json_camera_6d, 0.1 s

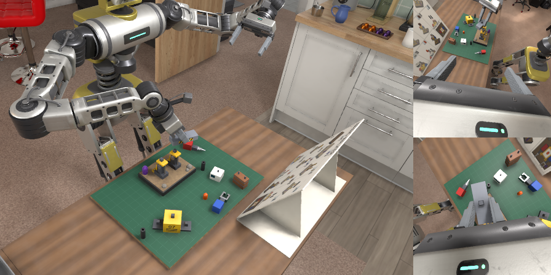R -77 -6 1073, 38 51 77, 48 60 -64, 31. L 143 -329 1228, -52 84 -15, -82 -43 38, 110. Base. Camera 1666, 10 -76 -64
{"right": {"position": [-0.077, -0.006, 1.073], "rotation": [0.791, -0.611, 0.020, 0.482, 0.603, -0.635], "gripper": 0.031}, "left": {"position": [0.143, -0.329, 1.228], "rotation": [-0.257, -0.325, -0.910, -0.815, -0.433, 0.384], "gripper": 0.110}, "base": [0.000, 0.000, 0.000]}

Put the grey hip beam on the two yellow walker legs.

{"right": {"position": [-0.103, 0.004, 1.064], "rotation": [0.686, -0.717, 0.127, 0.658, 0.536, -0.528], "gripper": 0.021}, "left": {"position": [0.143, -0.329, 1.229], "rotation": [-0.257, -0.324, -0.910, -0.815, -0.433, 0.384], "gripper": 0.110}, "base": [0.000, 0.000, 0.000]}
